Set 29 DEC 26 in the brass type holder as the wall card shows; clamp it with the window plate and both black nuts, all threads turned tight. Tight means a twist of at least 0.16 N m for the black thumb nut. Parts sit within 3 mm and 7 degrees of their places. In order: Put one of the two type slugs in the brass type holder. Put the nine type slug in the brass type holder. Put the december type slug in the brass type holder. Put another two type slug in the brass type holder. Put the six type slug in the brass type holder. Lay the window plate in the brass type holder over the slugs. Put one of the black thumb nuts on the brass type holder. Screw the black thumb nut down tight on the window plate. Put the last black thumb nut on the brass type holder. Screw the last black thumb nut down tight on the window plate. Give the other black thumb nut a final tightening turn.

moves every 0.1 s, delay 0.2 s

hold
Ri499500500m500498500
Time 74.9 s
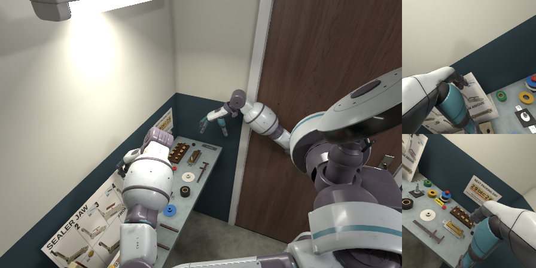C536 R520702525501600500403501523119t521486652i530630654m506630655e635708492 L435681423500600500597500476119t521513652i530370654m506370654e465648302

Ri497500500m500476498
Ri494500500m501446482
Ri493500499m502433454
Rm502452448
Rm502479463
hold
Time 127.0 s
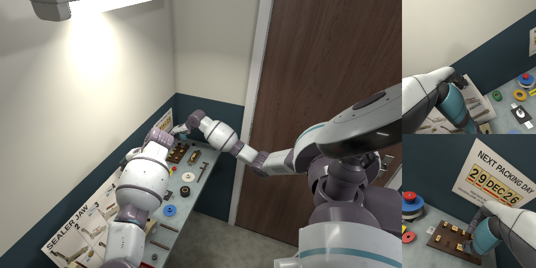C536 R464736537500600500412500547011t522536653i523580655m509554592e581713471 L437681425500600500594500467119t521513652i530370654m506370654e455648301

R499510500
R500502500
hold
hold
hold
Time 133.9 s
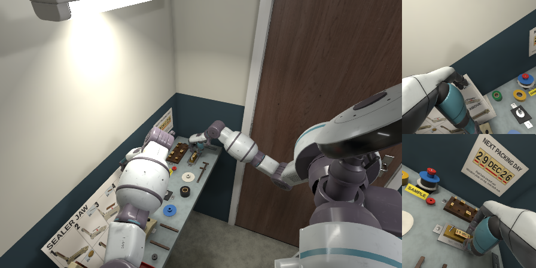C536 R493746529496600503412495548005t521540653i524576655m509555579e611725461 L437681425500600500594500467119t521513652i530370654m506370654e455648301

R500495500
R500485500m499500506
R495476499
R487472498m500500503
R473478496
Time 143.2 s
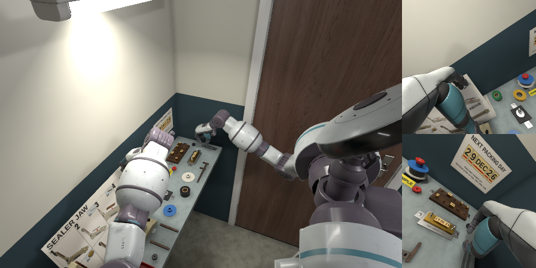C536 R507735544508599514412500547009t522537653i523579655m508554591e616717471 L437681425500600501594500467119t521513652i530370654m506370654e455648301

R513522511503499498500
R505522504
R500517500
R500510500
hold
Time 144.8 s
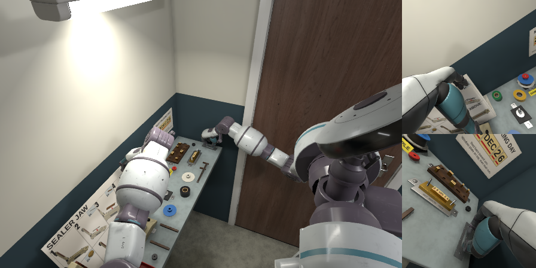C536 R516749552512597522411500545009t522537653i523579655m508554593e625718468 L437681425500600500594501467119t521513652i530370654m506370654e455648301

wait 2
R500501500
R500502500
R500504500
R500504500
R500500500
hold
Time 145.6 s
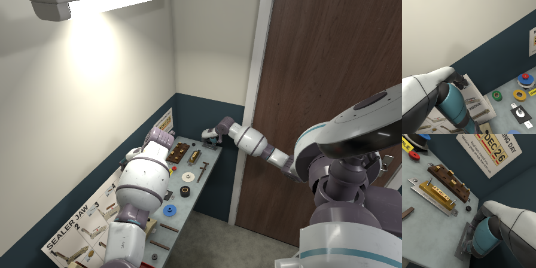C536 R516749552512597522411500545009t522537653i523579655m508554593e625718468 L437681425500600500594500467119t521513652i530370654m506370654e455648301

Rt500499501
hold
hold
hold
hold
R500502500
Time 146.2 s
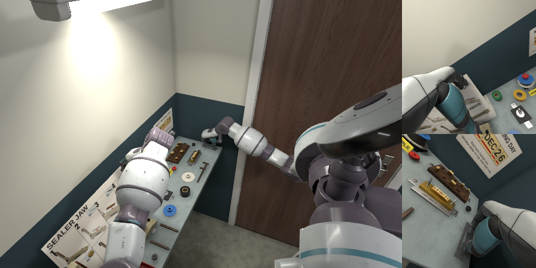C536 R516749552512597522411500545009t521537653i523579655m508554593e625718468 L437681425500600500594500467119t521513652i530370654m506370654e455648301

R500503500
R499503498t500500499
R498503495499500500500
R497503492
R496503490t502499500
R495502489t503499501
R495502489t504498501
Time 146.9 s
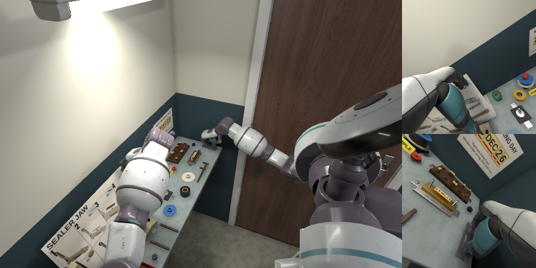C536 R515750551512597522411501545009t520537653i523579655m508554593e625718468 L437681425500600500594500467119t521513652i530370654m506370654e455648301

R495503490
R496503492
Rt504499501
R499503498t505499501
hold
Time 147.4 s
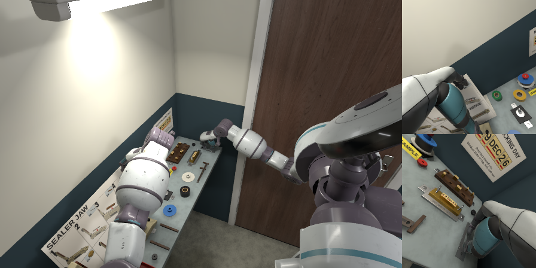C536 R513750545512597522411501545009t520537653i523579655m508554593e624720466 L437681425500600501594501467119t521513652i530370654m506370654e455648301

hold
R500502500
R500493500t505498501
R500482500
R499471500t499500500
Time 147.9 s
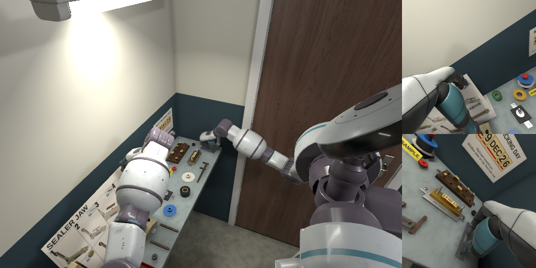C536 R513749545512597522411501545009t521537653i523579655m508554593e624720466 L437681425500600501594500467119t521513652i530370654m506370654e455648301

R500468500t497501499
R500472499
R500479500
R500488501
R500495501
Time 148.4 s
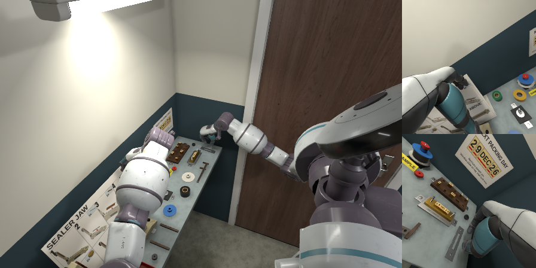C536 R513738545512597522411501545010t523536653i523579655m508554593e624717470 L437681425500600501594501467119t521513652i530370654m506370654e455648301

hold
hold
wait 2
Rt499499501i499503501
Rt499489503i499515503
Rt499471503i498533502
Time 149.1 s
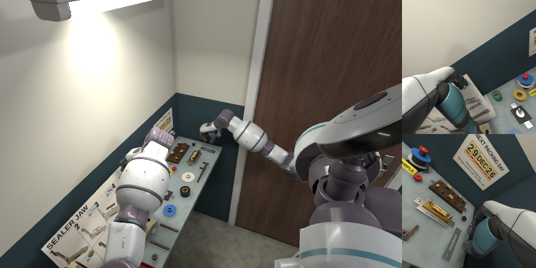C536 R513733545512597522411501545010t522536653i523579655m508554593e624716471 L437681425500600501594501467119t521513652i530370654m506370654e455648301

Rt500462500i499538499
Rt501463496i500534495
Rt500476495
hold
Rt500495499
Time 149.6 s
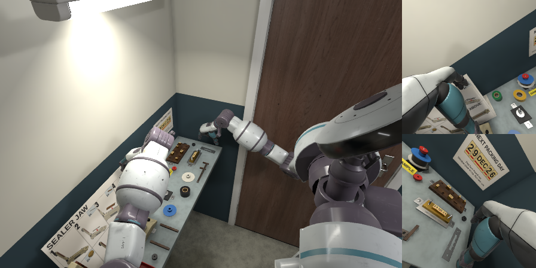C536 R513733545512597522411501545074t522494654i522624655m508554593e624716471 L437681425500600500594501467119t521513652i530370654m506370654e455648301

hold
R500501500500501500500t500508502i499498501
R500503500500507501500t500512502i499494501
R500505500500513502500t500514501i500491501
R500505500499516503500t500511500i500490500
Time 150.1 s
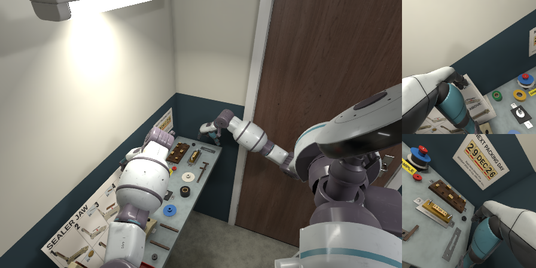C536 R513733545512597521411501546079t521490653i521625654m508554593e624716471 L437681425500600500594501467119t521513652i530370654m506370654e455648301

R500505500499516503500t500509500i500490500
R500506500500516502500t500509500i500490500
R500506500500516502500t500509498i500490498
R500506500500516502500t500510492i500490492
R500506500500516502500t501510487i501490487
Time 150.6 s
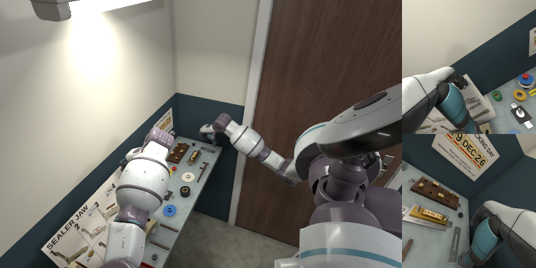C536 R513736545513598516429497570053t521508654i521608655m508554593e618722465 L437681425500600500594501467119t521513652i530370654m506370654e455648301

R500506500499516502500t502510483i502491484
R500505500499516503500t502506487i503491488
R500506500500516502500t501507492i501496493
R501507500500516502500t501506497i501496498
R500506500500516502500t500504499i500497500
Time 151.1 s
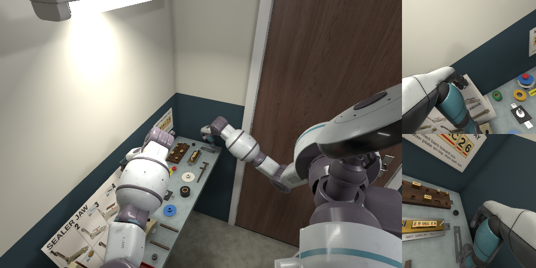C536 R513739545511599511453496588029t524523635i524591636m508554593e610727458 L437681425500600500594501467119t521513652i530370654m506370654e455648301

R500506500500516502500t500501500
R500506500499516502500
R500506500499516502500i500499500
R501506500500516502500t500503499i500497499m500500498
R501507500500516502500t501500500i500499500m500500499
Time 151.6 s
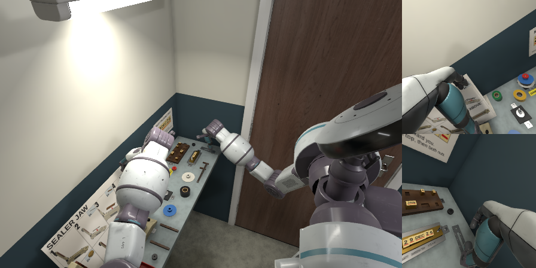C536 R513742545509599506481495598023t524528633i525588635m508554593e601730452 L437681425500600500594501467119t521513652i530370654m506370654e455648301

R500506500499516502500t500501500i500501500m500500501
R500506499499516502500m500500501
R500506500500516502500i500501500
R500506500500516502500
R500506500499516502500
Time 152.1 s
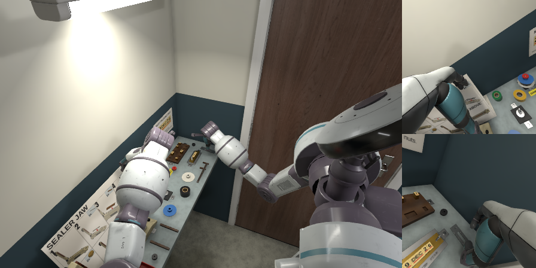C536 R513746545505600503511496599021t524529633i525588635m508554593e591732447 L437681425500600500594501467119t521513652i530370654m506370654e455648301

R500505500499515502500
R501507499499515502500
R501506500499515501500
R500504500500509500500
R499501500
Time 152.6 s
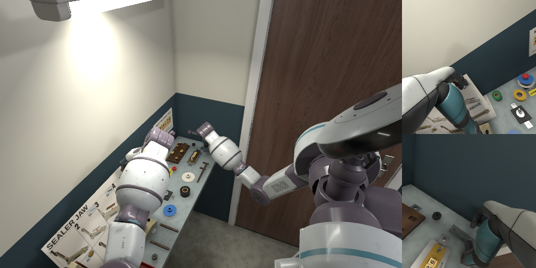C536 R514749544501600500539499592021t524529633i525588635m508554593e581732443 L437681425500600500594501467119t521513652i530370654m506370654e455648301

hold
R501501500500500500500
hold
hold
R500505502
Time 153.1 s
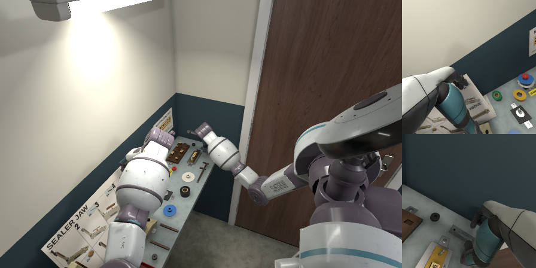C536 R513750544501600501544499590021t524529633i525588635m508554593e578731442 L437681425500600500594501467119t521513652i530370654m506370654e455648301

R501510503500500501500
R501512502
R500510501
R500505500
hold
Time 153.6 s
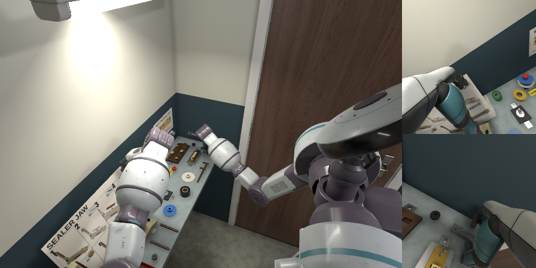C536 R514754545500600500544500590021t524529633i525588635m508554593e579732441 L437681425500600500594500467119t521513652i530370654m506370654e455648301

R500500500
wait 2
R500501500
R500503500e502500502
R500504500e502500502
R500504500e501500501
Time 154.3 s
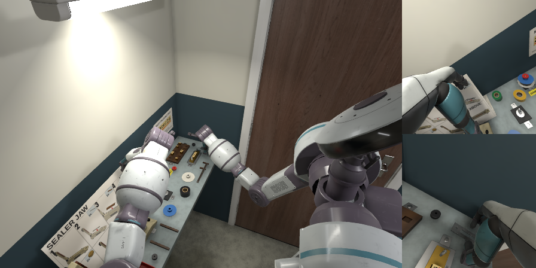C536 R514755545500600500544500590021t524529633i525588635m508554593e579732441 L437681425500600500594500467119t521513652i530370654m506370654e455648301

R500500500 L500500500
hold
hold
hold
hold
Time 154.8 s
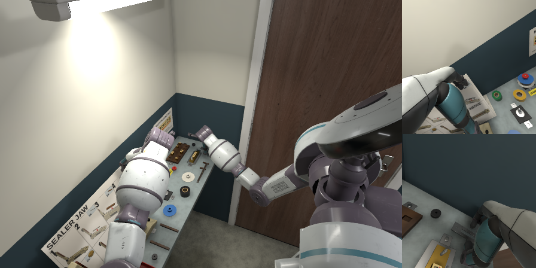C536 R514755545500600501544499590021t524529633i525588635m508554593e580732441 L437682425500600500594500467119t521513652i530370654m506370654e455648301

hold
Rt500501500i500499500
Rt500505500i500495500
hold
Ri501495500
Ri501495500
Rt500501500i501495500
Rt500502500i500495500
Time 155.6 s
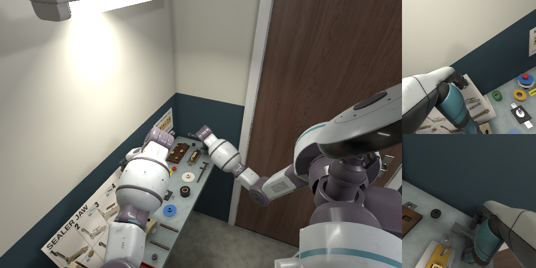C536 R514755545500600501544500590014t524534633i526583635m508554593e580732441 L437681425500600500594500467119t521513652i530370654m506370654e455648301

Rt500503500i500495500
Rt500503500i500495500
Rt500499500i500499500
Rt500501499i500498499m500500499
Rt501503498i501497498m500500496
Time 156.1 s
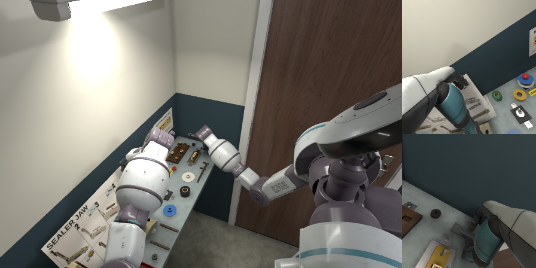C536 R514755545500600501544500590009t524536634i526576636m508554593e580732441 L437681425500600501594501467119t521513652i530370654m506370654e455648301

R500501500t501505498i501495498
Rm500500496
R500502500t500506498i501494498m500500496
Rm500500496
R500501500m500500496
hold
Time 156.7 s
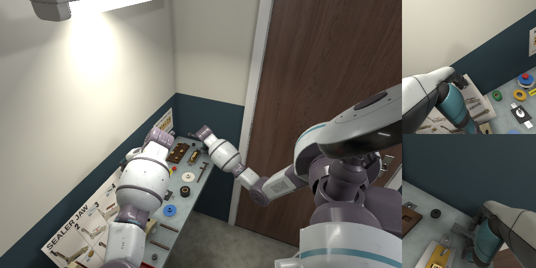C536 R514755545500600501544500590009t525536633i527576635m508554588e580732441 L437681425500600501594501467119t521513652i530370654m506370654e455648301

Rm500500496
hold
Rm500500496
Rt500507497i501493497m500501497
R500496500
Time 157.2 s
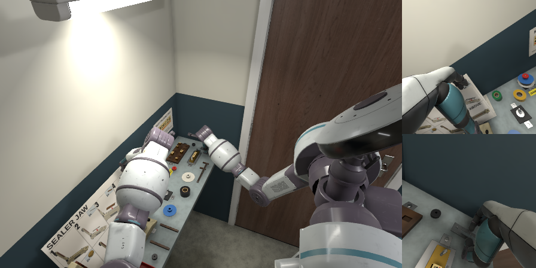C536 R514755545500600501544500590009t524536633i527576636m508554582e580732441 L437681425500600500594500467119t521513652i530370654m506370654e455648301

R500489500t500508497
R500483501
R500482500
R500483500
R500484500
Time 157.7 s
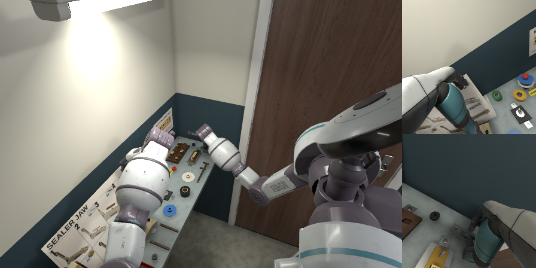C536 R514753545500600500544500590010t524536633i527576636m508555579e579731442 L437681425500600500594500467119t521513652i530370654m506370654e455648301

R499483500
R497482498
R495484496499495500500
R493488495499489500500
R494493494500485500500
